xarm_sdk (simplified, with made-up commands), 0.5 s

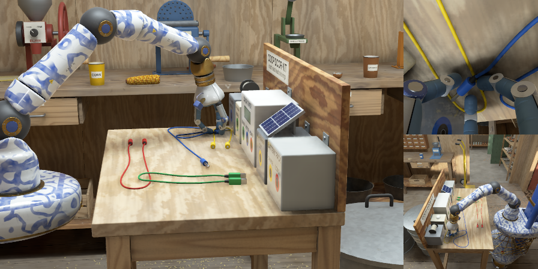R 631 255 15, 22 11 -97, -51 86 -2, 24, tips 0 -22 146, 14 9 144, -19 11 146. Base. Camera 305 -1695 474, 14 96 -23, 99 -15 -1
arm.set_servo_cartesian([630.7, 254.9, 14.7, -178.9, 14.2, -148.9])
arm.set_gripper_position(146)
arm.move_thumb(0.0, -22.0, 146.4)
arm.move_index(14.4, 9.4, 143.6)
arm.move_middle(-18.6, 10.9, 146.4)
base.move(0.0, 0.0, 0.0)

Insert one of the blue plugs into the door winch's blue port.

arm.set_servo_cartesian([631.4, 254.7, 7.0, -178.9, 14.2, -148.8])
arm.set_gripper_position(0)
arm.move_thumb(0.0, -0.1, 135.2)
arm.move_index(-6.6, -3.2, 131.6)
arm.move_middle(7.4, -4.0, 130.4)
base.move(0.2, -0.1, 0.0)
